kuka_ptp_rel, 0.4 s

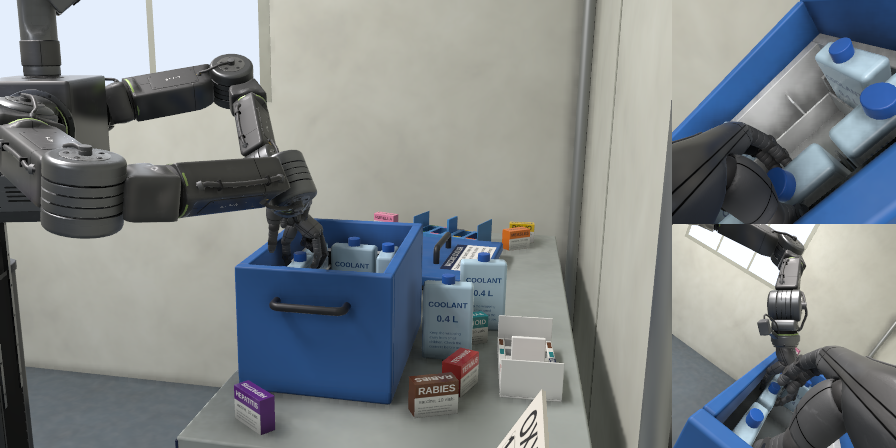R joints 74 64 -81 105 138 -53 -56, 449 -146 283, -15 42 -89, 21 90 39, 54, tips 12 6 105, 20 72 105, 5 73 105, -8 34 56, -18 33 50. L joints 104 23 -125 109 56 -50 86, 497 27 176, -10 4 -99, -95 31 10, 32, tips 13 -15 105, 20 -60 105, 5 -60 106, -9 -36 47, -18 -35 43. Torso joints 699. Base. Camera 450 -1351 580, 8 97 -23, 100 -8 0

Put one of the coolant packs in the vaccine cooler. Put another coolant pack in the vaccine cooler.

L: PTP_REL {A1 6.23, A2 2.02, A3 2.96, A4 2.42, A5 8.22, A6 -1.87, A7 -5.25}
L: GRIP(41.9)
L: SET_thumb({thumb_x 0.0, thumb_y 4.0, thumb_z 0.1})
L: SET_index({index_x 0.1, index_y -5.3, index_z 0.1})
L: SET_middle({middle_x 0.0, middle_y -5.6, middle_z 0.2})
L: SET_ring({ring_x -0.3, ring_y 1.3, ring_z 2.2})
L: SET_little({little_x -0.3, little_y 0.5, little_z 2.5})
